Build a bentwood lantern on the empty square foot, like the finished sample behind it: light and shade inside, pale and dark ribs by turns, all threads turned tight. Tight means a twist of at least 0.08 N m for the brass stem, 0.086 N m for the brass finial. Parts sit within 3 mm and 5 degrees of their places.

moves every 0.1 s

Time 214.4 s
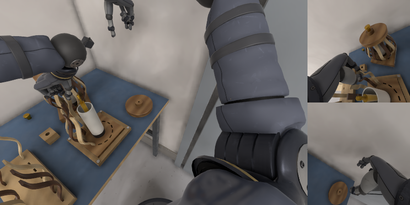C547 R470546388500600500554500584072t515503625i524590626m507590625r490540566l479539559e530506336 L423583335492600502597508479000t515462624i516448626m506455563r490457556l478458551e408521262

L500503500
hold
hold
L500504499
L501509499
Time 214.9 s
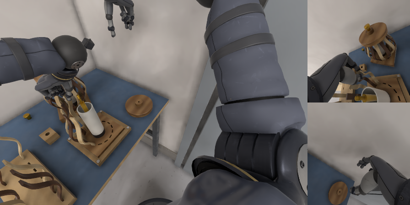C547 R470546388500600500554500584072t515503625i524590626m507590625r490540566l479539559e530506336 L423584334492600502597508479000t515462624i516448626m506455563r490457556l478458551e408522262

L501511499
L501510499
L500506499
hold
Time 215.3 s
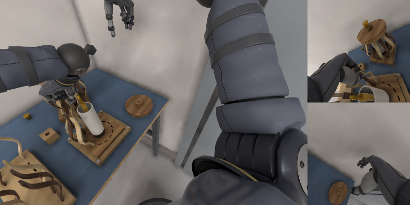C547 R470546388500600500554500584072t515503625i524590626m507590625r490540566l479539559e530506336 L423588334492600502597509479000t515462624i516448626m506455563r490457556l478458551e407524263

L500501500
hold
Lt504485495i503514495
Lt501495499i501505499
Lt500501500i499499500
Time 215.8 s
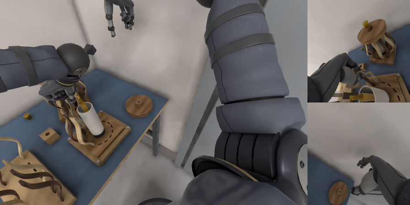C547 R470546388500600500554500584072t515503625i524590626m507590625r490540566l479539559e530506336 L423588334492600502597509479000t515463625i518448626m506455563r490457556l478458551e407524263

Lt500502500i499498500
Lt500502499i499496500
Lt500503499i499493500
L500497500t500509499i497482499m500501505r500502504l501502502
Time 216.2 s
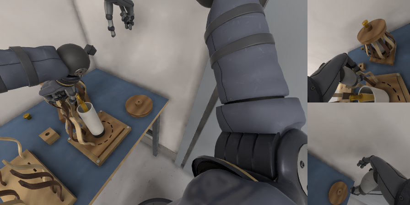C547 R470546388500600500554500584072t515503625i524590626m507590625r490540566l479539559e531506336 L423588334492600502597508479001t515466624i516446626m506455563r490457556l478458551e407524263

L500487500i498485499m500501506l500501503
L500476499t500503500i499492499m500501507r500502507l501502506e502486495
L497471496500503500500i500500501m500500505r500500504l500500504e498482489
L492471491500509500500i500502500m500500505r500500504l500500502
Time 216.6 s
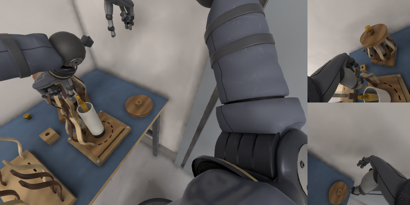C547 R470547388500600500554500584072t515503625i524590626m507590625r490540566l479539559e530506336 L423580334492600502597509477013t515473624i515433625m507456571r490459562l479460556e407519260

L482480482500518500500m500500502l500500502
L473489473500527500500m500500502r500500502
L467494466500532500500r500500502e451498438
L466496464500534500500l500500501e453505431
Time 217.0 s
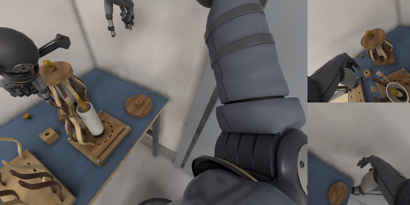C547 R470546388500600500554500584072t515503625i524590626m507590625r490540566l479539559e531506336 L412574323493600505582509444011t515472624i515434625m507456574r490459565l478460558e390515241

L467496464500534500500r500501501e458514427
L468497464499535499500e465522425
L467498465499535499500l501501501e474526427
L465500465500534500500e483528432
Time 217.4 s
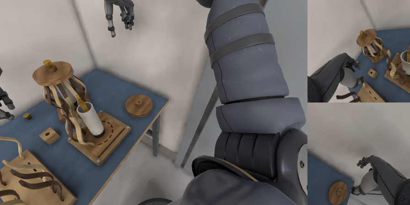C547 R470547388500600500554500584072t515503625i524590626m507590625r490540566l479539559e530506336 L398572308497600507543508410012t515472624i515434625m507456574r490460566l478461559e375524209

L466501466500533500500
L468502467500532500500
L469503469500532500500
L469504470500532500500
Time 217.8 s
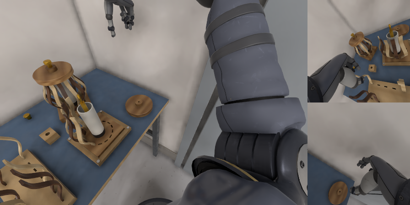C547 R470546388500600500554500584072t515503625i524590626m507590625r490540566l479539559e531506336 L385573295500600508502508400012t515472624i515434625m507456574r490460566l479461560e372536187

L470504470500531500500e499524484
L472505471500530500500e499518492
L478512477500524500500
L486520486500515501500
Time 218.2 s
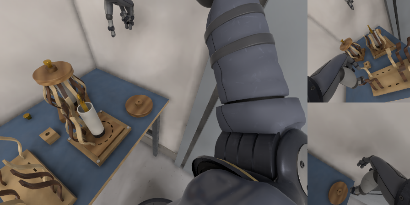C547 R470546388500600500554500584072t515503625i524590626m507590625r490540566l479539559e531506336 L372576282504600508455510411012t515472624i515434625m507456574r490460566l479461560e372544182

L493524493499508501500
L498523498
L500519500
L501515500
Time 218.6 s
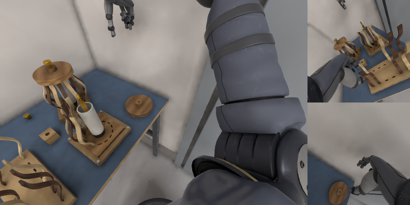C547 R470546388500600500554500584072t515503625i524590626m507590625r490540566l479539559e531506336 L370586280504600507449508414012t515472624i515434625m507456574r490460566l479461560e371547181

L501509500
hold
hold
hold
L500499498
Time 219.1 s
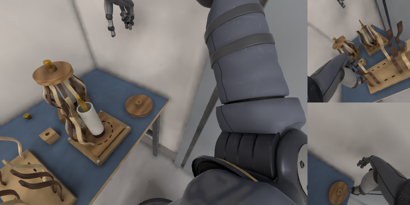C547 R470546388500600500554500584072t515503625i524590626m507590625r490540566l479539559e530506336 L370588280504600507449508414012t515472624i515434625m507456574r490460566l479461560e371548181

L501500497
L501500498
hold
hold
Lt500496500i500504500
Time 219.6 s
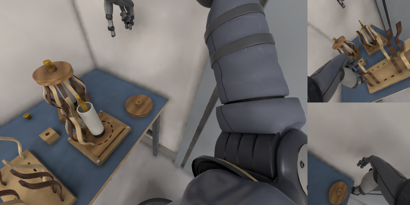C547 R470546388500600500554500584072t515503625i524590626m507590625r490540566l479539559e530506336 L370588279504600507449508414012t515472624i515434625m507456574r490460566l479461560e372548180

hold
Li500505500
Lt500497500i500505500
Lt500497500i500505500
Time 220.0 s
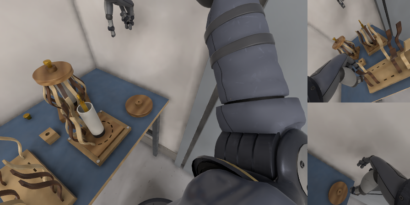C547 R470546388500600500554500584072t515503625i524590626m507590625r490540566l479539559e530506336 L370588279504600507449508414004t515467624i516440626m507456574r490460566l479461560e372548180

Lt500497500i501505500
Lt500497500i501505500
Lt500497500i501505500
Lt500497500i500505500
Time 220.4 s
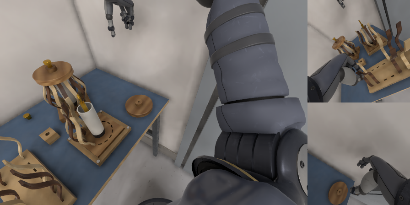C547 R470546388500600500554500584072t515503625i524590626m507590625r490540566l479539559e530506336 L370588279504600507449508414000t515464624i517446626m507456574r490460566l479461560e372548180

Lt500496500
Lt501487496i502514494m500500499r500500499l500500499
Lt504473488i506528485m500500497r500500497l500500497
Lt505463479i508537475l501500497
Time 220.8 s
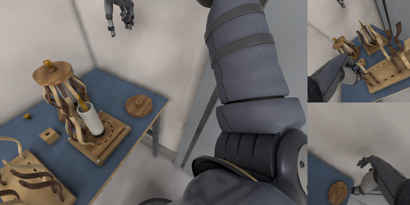C547 R470546388500600500554500584072t515503625i524590626m507590625r490540566l479539559e530506336 L370588279504600507449508414000t515462624i517448625m507456572r490460564l479461558e372548180

Li508536476m500500497r500500497
Lt505463479i508537476m500500497r500500497l501499497
Lm500500497
Lm500500497r500500497l500500498
Lt505464480m500500497r500500497l500500498
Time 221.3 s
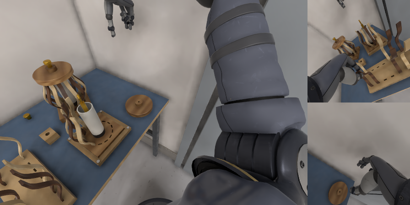C547 R470546388500600500554500584072t515503625i524590626m507590625r490540566l479539559e530506336 L370588279504600507449508414000t515461624i517448625m507456568r490460561l479460554e372548180

hold
L500493499t505469484i507533481m500500497r500499498l500499498
L500483499t504473487i506529484m500500497r500499498
L501474501t503476489i505527486m500499498
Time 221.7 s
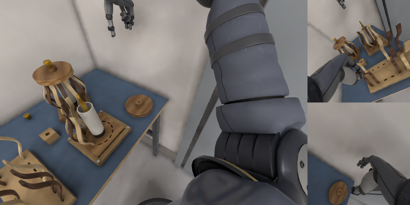C547 R470546388500600500554500584072t515503625i524590626m507590625r490540566l479539559e531506336 L370586279504600507449508414000t515461624i517448626m507456565r490460558l479460552e372547180

L502471502500499500500t503478490i505525488m500499498r499499499l500499499e500489504
L505474508500495500500t503479491i504523489
L511481518500490500500t503481492i504522490r500499499l500499499
L517489529500484500500t503481493i504521490r500498499
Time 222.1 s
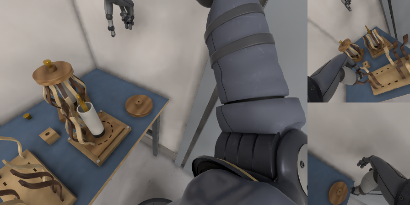C547 R470546388500600500554500584072t515503625i524590626m507590625r490540566l479539559e530506336 L373574283504600508456509411000t514461624i517448626m507455562r490459557l478459551e372543183

L522496537500479500500t503482493
L525500542500477500500i504520491e499483524
L526501543500476500500e500480531
L526500543501476500500
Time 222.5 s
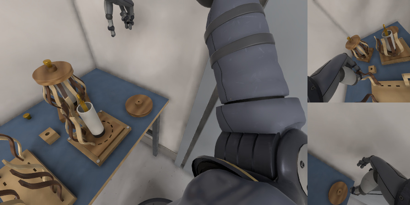C547 R470546388500600500554500584072t515503625i524590626m507590625r490540566l479539559e530506336 L383573300501600508488508401000t514462624i517448625m507455562r490457556l478458551e371536194

L527500543501476500500t504482493i504519492
L527501542501476501500
L527503542500475501500
L528503542500475500500e518479556
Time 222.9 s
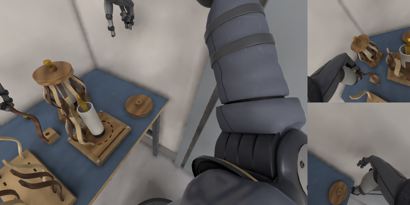C547 R470546388500600500554500584072t515503625i524590626m507590625r490540566l479539559e531506336 L395574319498600508524508403000t515462624i516448626m507455562r490457556l478458551e375528215

L528504541500476500500e524481559
L528504541501476501500e529486559
L528504540501476501500e534491559
L528503537500477501500e537494555
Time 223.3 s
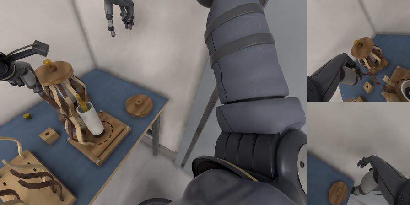C547 R470546388500600500554500584072t515503625i524590626m507590625r490540566l479539559e530506336 L407575336495600507557508418000t515462624i516448626m507455562r490457556l478458551e387521240

L526503534500479500500e538498549
L525504525501483500500e534500538
L524506511500488501500
L522506498500492501500
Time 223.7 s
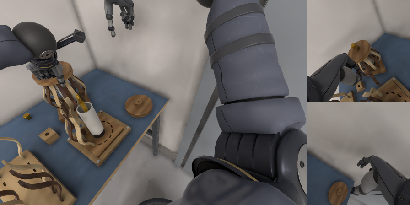C547 R470546388500600500554500584072t515503625i524590626m507590625r490540566l479539559e530506335 L417577347494600506575508434000t515462624i516448626m507455562r490457556l478458551e401521257

L518505490
L513504488
L509503490
L506502494
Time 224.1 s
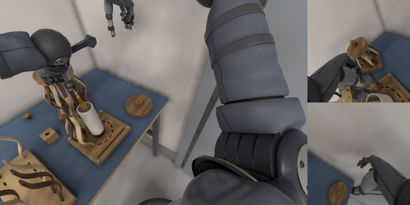C547 R470546388500600500554500584072t515503625i524590626m507590625r490540566l479539559e530506336 L424579343493600506578509438000t515462624i516448626m507455562r490457556l478458551e403520258

hold
hold
hold
hold
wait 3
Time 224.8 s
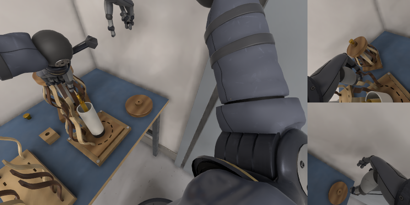C547 R470546388500600500554500584072t515503625i524590626m507590625r490540566l479539559e530506336 L425580342493600505578509438000t515462624i516448626m507455562r490457556l478458551e403520257

L502502499500499500500
L504504498
L504505498500499500500
L503504499500498500500
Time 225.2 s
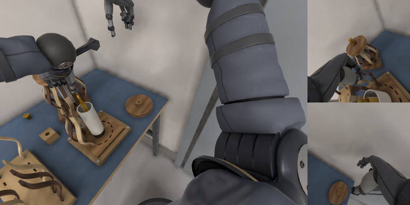C547 R470546388500600500554500584072t515503625i524590626m507590625r490540566l479539559e530506336 L426581342493600505579509439000t515462624i516448626m507455562r490457556l478458551e403521258

L502503500
L501503500
L500504500
L500505499
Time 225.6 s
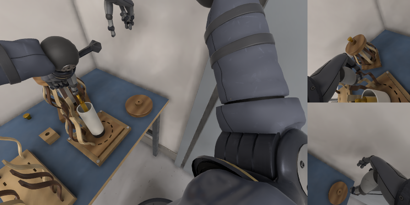C547 R470546388500600500554500584072t515503625i524590626m507590625r490540566l479539559e530506336 L426583342493600505579509440000t515462624i516448626m507455562r490457556l478458551e403522259

L500504499
hold
L500500500
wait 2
L501503497
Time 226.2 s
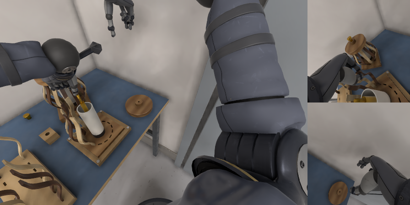C547 R470546388500600500554500584072t515503625i524590626m507590625r490540566l479539559e530506336 L427584342493600505579509440000t515462624i516448626m507455562r490457556l478458551e403522259

L502507495e499499499
L501510496e499501500
L501510498e499503501
hold
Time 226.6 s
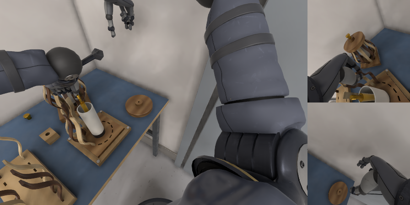C547 R470547388500600500554500584072t515503625i524590626m507590625r490540566l479539559e530506336 L427588340493600505579509440000t515462624i516448626m507455562r490457556l478458551e403523259

L500502500
L500501500
hold
Lt503487495i502514494
Lt501495499i501505499
Lt500501500i500499500
Lt500502500i500498500
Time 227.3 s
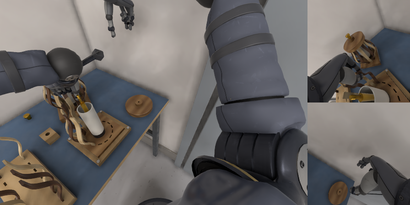C547 R470547388500600500554500584072t515503625i524590626m507590625r490540566l479539559e530506336 L427588340493600505579509440000t514463624i516447626m507455562r490457556l478458551e403523259

Lt500503500i499497500
Lt500503499i499494500
L500498500t501509500i498481500m500501505r500500503l500501504
L500488500t501509500i498479499m500502507r500501504l500501503
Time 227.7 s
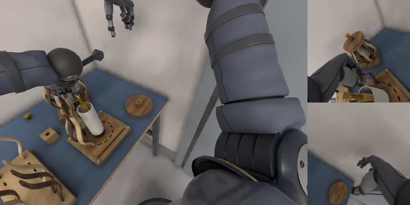C547 R470547388500600500554500584072t515503625i524590626m507590625r490540566l479539559e531506336 L427588340493600505579509440005t514469624i516443627m507456563r490457557l478459551e403523259

L500476500500501500500t501504500i499488499r500502507l501502505
L497471497500503500500t500499500i500500499m499500507l500500503
L492471494500506500500r500500503l500500503
L480479486500514500500r500500502l500500502e476490469
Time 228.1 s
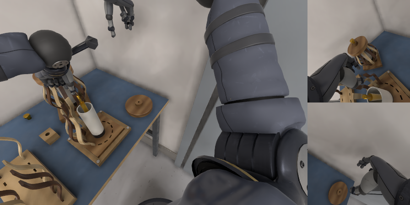C547 R470547388500600500554500584072t515503625i524590626m507590625r490540566l479539559e530506336 L425577339493600505576509436013t515473624i515433625m506457572r490459563l478460556e400519255

L469488478500523499500r500500502e462497454
L461493472500529499500m500500501l500500501e454507442
L457493469500532500500l500500501e456515437
L456496468500533500500r500501501e462521436
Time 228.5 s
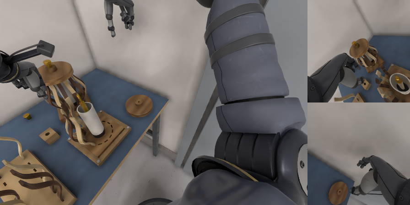C547 R470546388500600500554500584072t515503625i524590626m507590625r490540566l479539559e531506336 L410573328496600508545509411012t515472624i515434625m506457574r490459565l478460558e383521232

L458498469500533499500e471524441
L459500471500532500500
L459501473500530500500l501501501
L459504473499530500500
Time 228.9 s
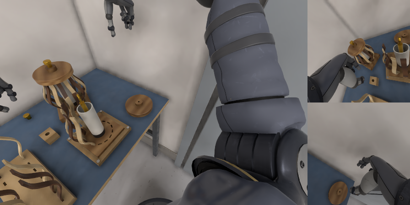C547 R470546388500600500554500584072t515503625i524590626m507590625r490540566l479539559e530506336 L392572316500600509499509400012t515472624i515434625m506457574r490460566l478460559e373532210

L460506472500531500500
L463507474500529500500
L467508477500526500500
L478514484500519500500e498512500
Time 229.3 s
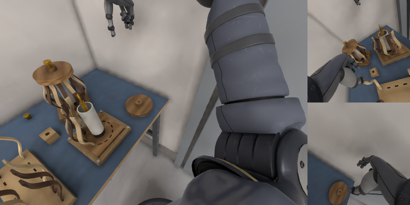C547 R470546388500600500554500584072t515503625i524590626m507590625r490540566l479539559e531506336 L375575304504600508458509410012t515472624i515434625m506457574r490460566l479461559e370542203

L489521492500511501500e499509499
L496524497e499508500
L499523499500501500500e499509499
L500517499e499507500
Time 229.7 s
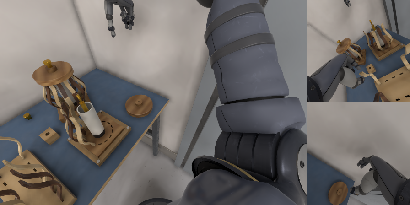C547 R470546388500600500554500584072t515503625i524590626m507590625r490540566l479539559e531506336 L372584302504600508449509414012t515472624i515434625m506457574r490460566l479461559e369546202

L500512500e500504498
L500507500
L501502500
hold
